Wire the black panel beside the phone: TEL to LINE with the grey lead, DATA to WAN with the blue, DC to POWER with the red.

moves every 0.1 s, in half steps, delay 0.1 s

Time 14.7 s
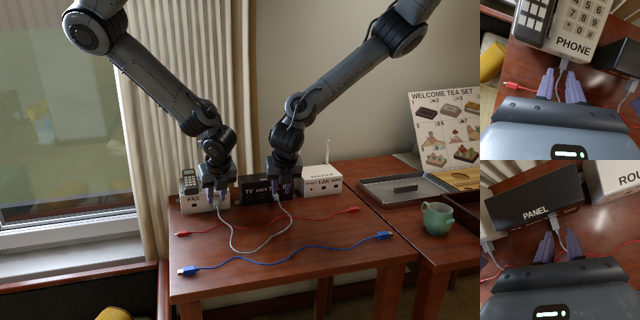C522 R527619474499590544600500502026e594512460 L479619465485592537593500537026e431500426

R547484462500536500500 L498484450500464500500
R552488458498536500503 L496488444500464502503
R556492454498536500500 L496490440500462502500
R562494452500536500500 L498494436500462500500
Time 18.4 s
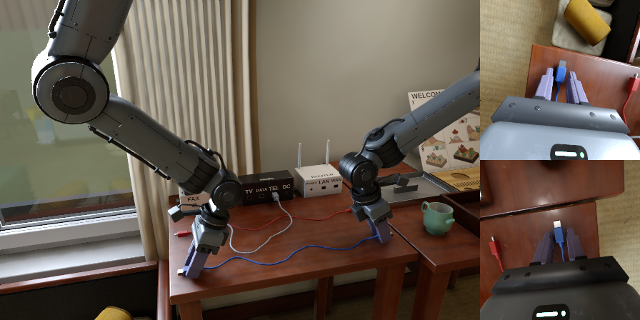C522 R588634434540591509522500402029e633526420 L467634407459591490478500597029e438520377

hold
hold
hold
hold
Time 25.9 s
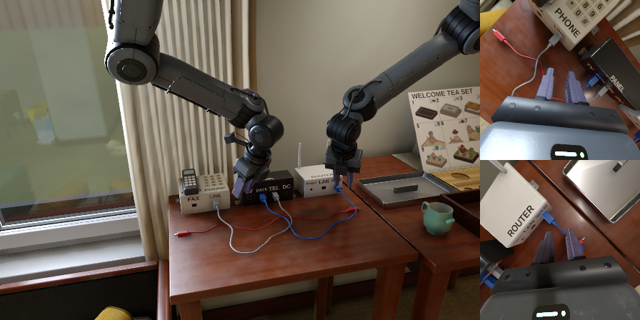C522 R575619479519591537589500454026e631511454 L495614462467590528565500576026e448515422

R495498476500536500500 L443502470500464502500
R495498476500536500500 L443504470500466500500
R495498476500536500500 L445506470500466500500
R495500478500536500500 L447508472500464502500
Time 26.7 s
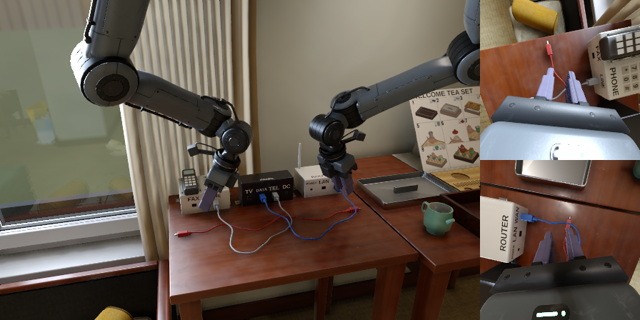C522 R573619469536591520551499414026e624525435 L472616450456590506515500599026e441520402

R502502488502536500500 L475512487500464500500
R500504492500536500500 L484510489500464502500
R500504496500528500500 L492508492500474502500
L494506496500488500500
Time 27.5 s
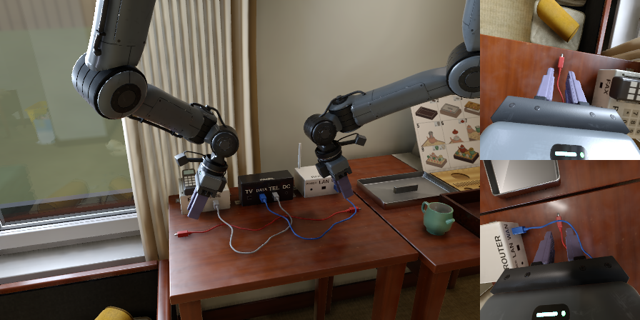C522 R573619466540591508519500402026e619529426 L465620446456589492482500598026e446524395

hold
L492518498
L478550497500502500500
L468562495
L472550497
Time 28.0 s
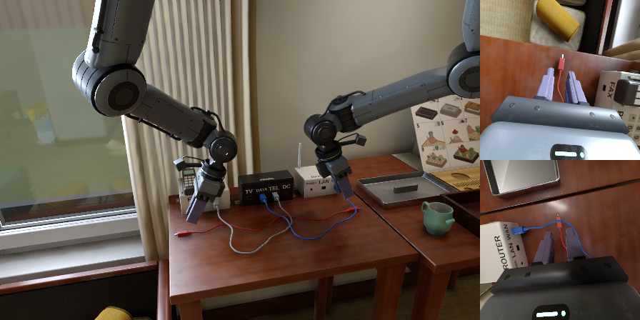C522 R573619466540591508519500402026e619529426 L462625445456589492483501599026e444522398

L482534497
L490522498
L494512498
hold
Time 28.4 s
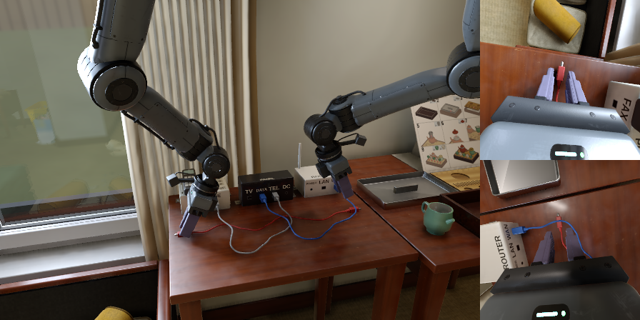C522 R573619466540591508519500402026e619529426 L458634445456589492483501599026e445522402

hold
L500500500502500500474
L500500500
hold
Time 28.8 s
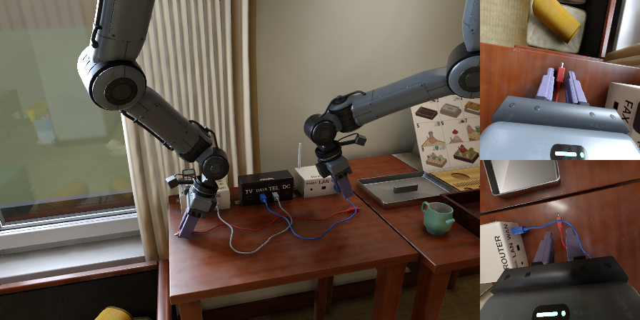C522 R573619466540591508519500402026e619529426 L457634445456589493483500599026e444521402

hold
hold
hold
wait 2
R488500498 L492490498
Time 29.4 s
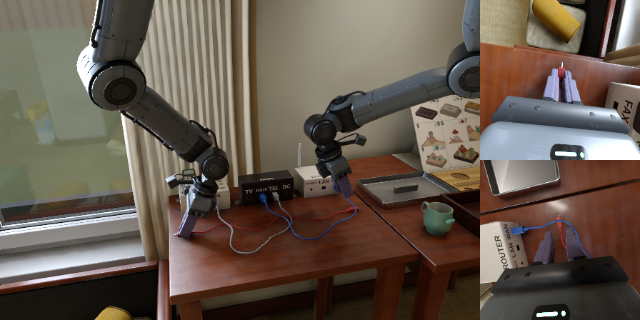C522 R573619466540591508519500402026e619529426 L457634445456589493483500599012e444521402

R476500495 L480480497
R462500493 L462478491
R458500492 L456480490
R462500493 L458486490
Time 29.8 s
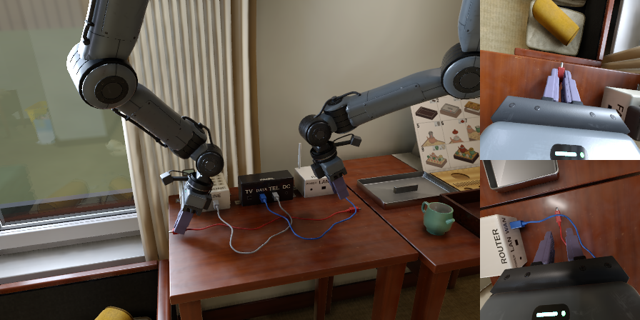C522 R568620465540591508519500402026e615529427 L453631444456589493483499599012e440520399

R468500495 L464492493e478486499
R480500497 L476498497
R488500496 L488498498
L496500496498500500500
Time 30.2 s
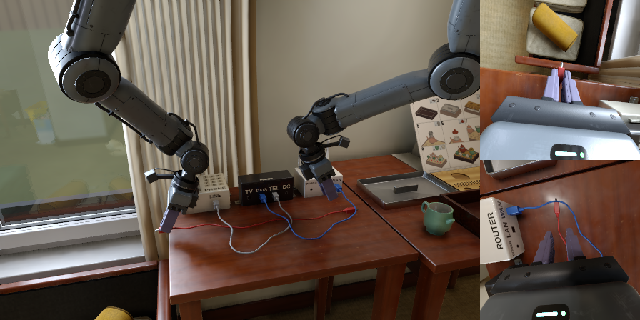C522 R561620464540591508519500402026e610529428 L445629443456589493483499599012e435517398

hold
hold
hold
R512534506500498500500
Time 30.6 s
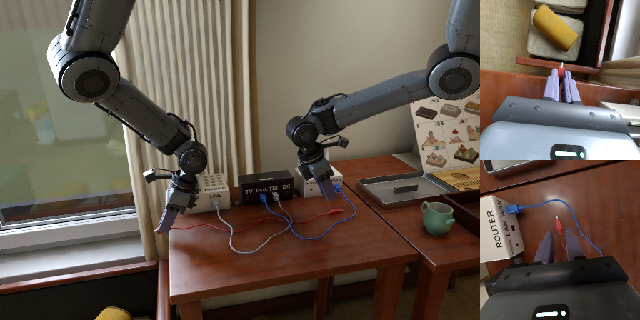C522 R560620464540591508519500402026e609529428 L445629442456589492483500599012e435517398

R522566509500496500500
R524562511
R518542507500498500500
R512528504
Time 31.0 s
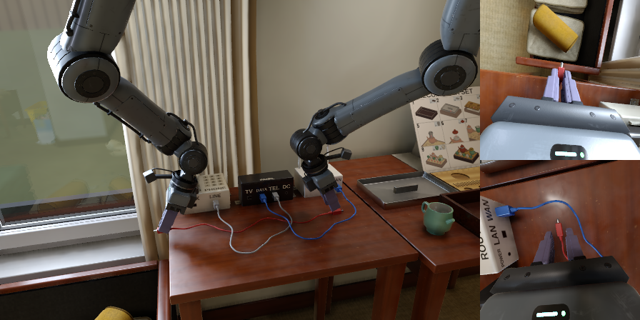C522 R564630465541591508521500402026e607528433 L445629442456589492483500599012e435517398

R508516502
R502508500
hold
hold
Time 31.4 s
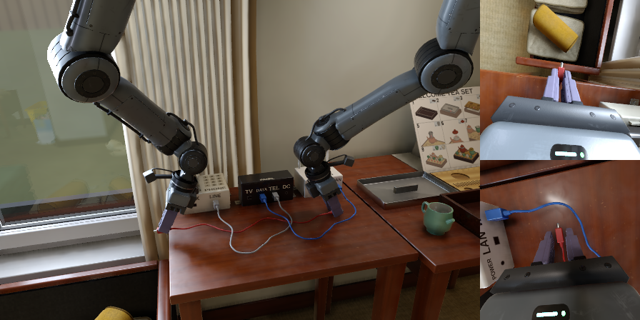C522 R566634466541591509521500402026e606528434 L445629442456589492483500599012e435517398

R500500500500500500474
hold
hold
hold
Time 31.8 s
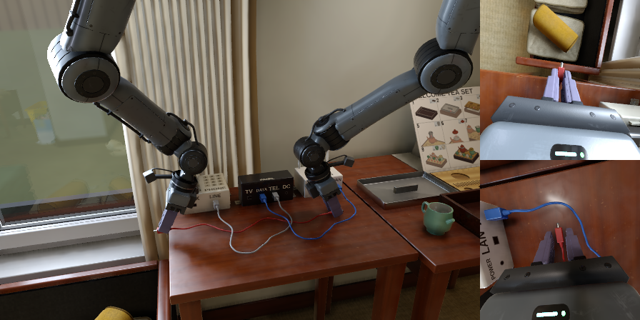C522 R566634466541591509521500402019e606528434 L445629442456589492483500599012e435517398

hold
hold
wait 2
R500486502502488500500 L508482502500512500500
R498474504502474500500 L516466503502526500500
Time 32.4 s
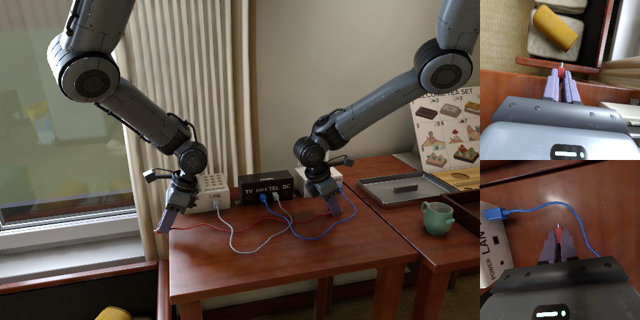C522 R566634466540591509522500403012e606528434 L445628442456589493484500599012e435517398

R496474506502466498500 L526466505502532502500
R494480508502464498500 L534472507500536502500
R496486510502464498500 L544476508500536502500
R494488510502462498500 L554480508502536502500
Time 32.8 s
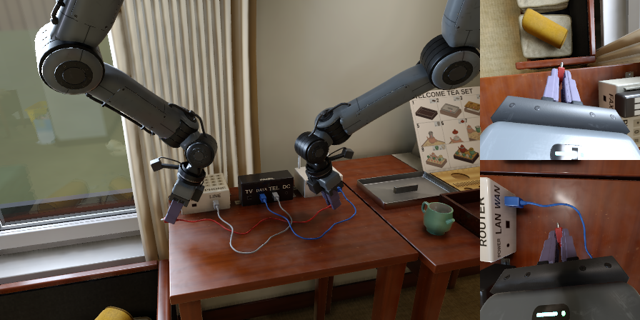C522 R565629467537590521547501412012e612526437 L451621443454589505510499600012e430513398

R492490508502462498500 L560482508502538502500
R490492510502464498500 L564486510500538502500
R490496512502464498500 L570488509500538502500
R490496512502462500500 L574492511502538500500
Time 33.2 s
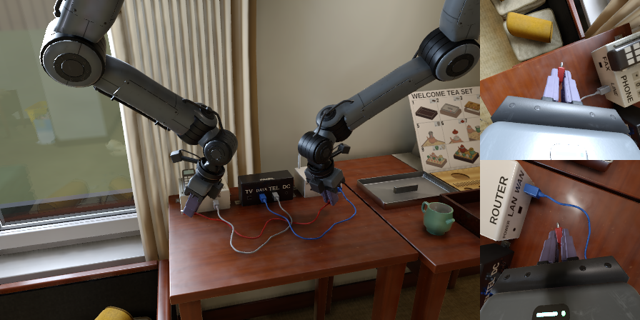C522 R563627469531589533570502429012e614522444 L465617445456588519538499593012e429511404

R490498510502462500500 L574494511502536500500
R488500510502464498500 L577496513500536502500
R488502510502464498500 L577498515500538502500
R488502510502462500500 L575502515502538500500
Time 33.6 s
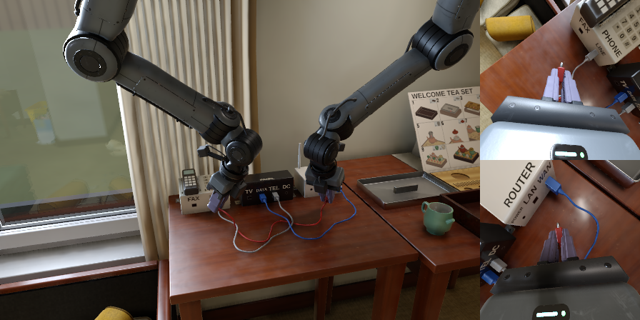C522 R561627472521588542587502451012e614518452 L482616448463587531562499578012e435511415

R488502512502462500500 L571504517502536500500
R488502510502464498500 L569504517500536502500
R488504508502464498500 L563506520500538502500
R490504508504462500500 L555508520500538502500
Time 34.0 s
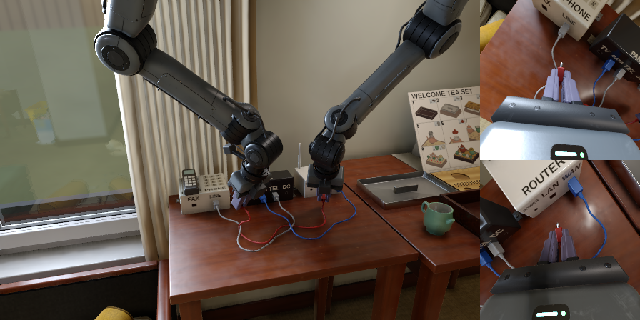C522 R558627474509587548598501478012e611512460 L497617452472587542582499557012e445510427

R490504510504462500500 L545510522500538502500
R490504508502464498500 L541510524500536500500
R492504508502464498500e495484516 L527512525502536500500
R494502506502466498500e508490508 L517512523502532500500
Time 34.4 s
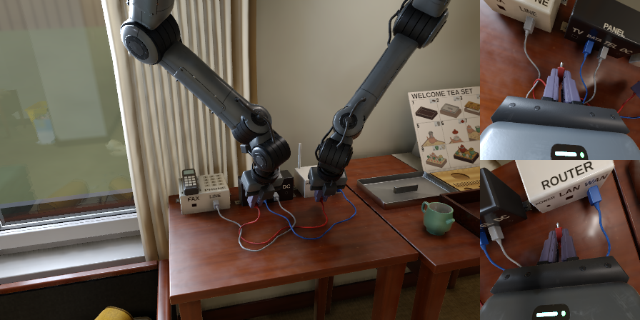C522 R556628476496586551600501507012e607507466 L507619457484586548595500532012e455506437

R498502502500478500500e512498502 L509508516500520500500e511488516
R496500502 L502504510e496502498
hold
R500500502 L500500500
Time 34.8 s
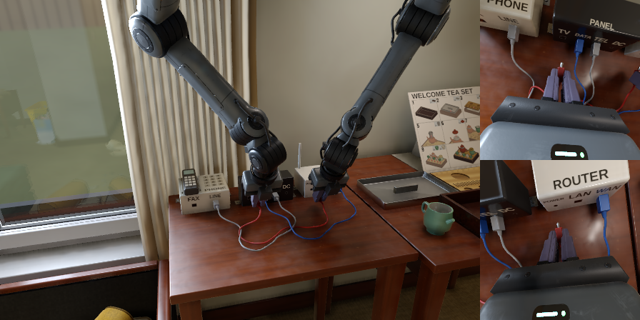C522 R555629477489586550598500520012e608506467 L509621460490586550598500520012e458503442

hold
hold
hold
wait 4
R495498518490500496500e520500495
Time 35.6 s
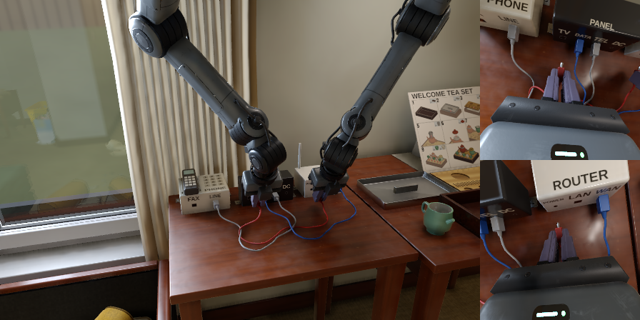C522 R556629477489586550598500520012e609506467 L509621460490586550598500520012e458504442

R493498536480500495500e530500497
R497498536484500497500e518498499
R497498524
R495500516 L500500498
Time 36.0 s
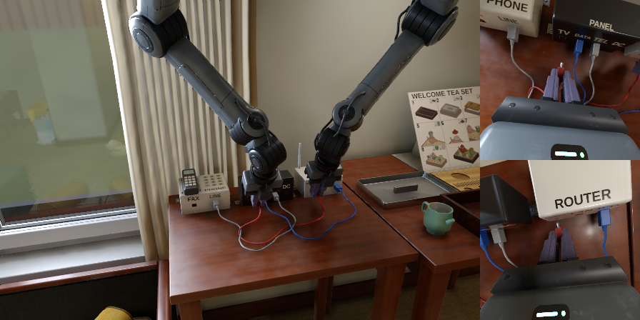C522 R555628483492591541598500520012e612506467 L509621460490586550598500520012e458503442

R495500516
R497498518
R495496522
R493496528
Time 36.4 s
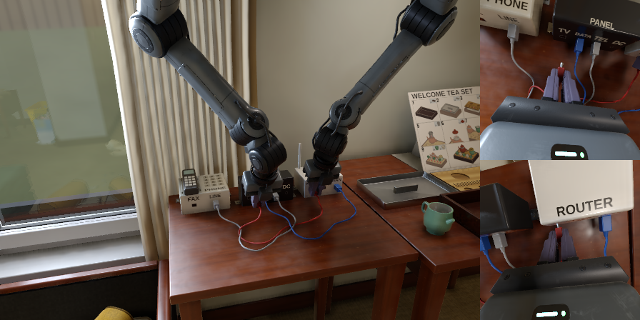C522 R554629486492591540598500520012e612505467 L509621459490586550598500520012e458503442

R493494534
R491494536
hold
R497496518
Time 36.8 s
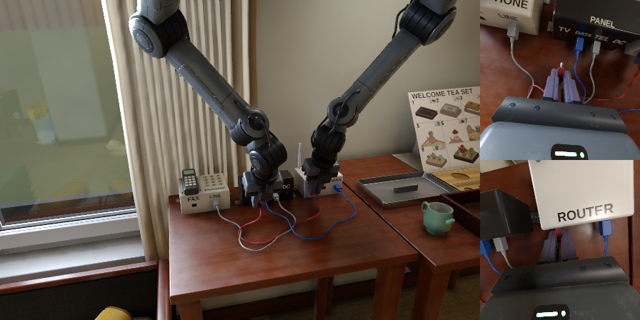C522 R554628487492592539598500520012e611505467 L509621459490586550598500520012e458503442

R498498506
R500500500
R500500496
hold
